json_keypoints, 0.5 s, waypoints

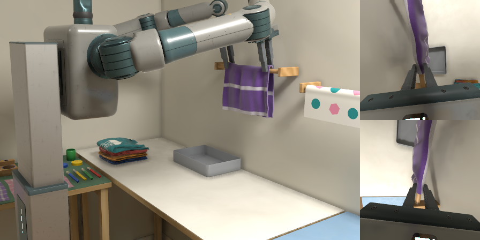R 778 -147 513, 26 0 -97, 97 0 26, 24. L 778 93 512, 27 0 -96, -96 0 -27, 24. Base. Camera -432 -1321 631, 54 82 -20, 83 -55 1
{"right": {"points": [746.8, -146.5, 629.3, 756.4, -146.6, 507.7, 798.6, -146.4, 518.9]}, "left": {"points": [745.8, 93.4, 627.7, 757.0, 92.9, 506.2, 799.1, 92.8, 518.0]}, "base": [0.0, 0.0, 0.000]}

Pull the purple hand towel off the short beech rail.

{"right": {"points": [744.9, -146.2, 634.4, 756.1, -146.3, 513.2, 795.3, -146.2, 523.6]}, "left": {"points": [743.6, 93.1, 633.7, 756.4, 93.0, 512.8, 794.7, 92.8, 523.4]}}
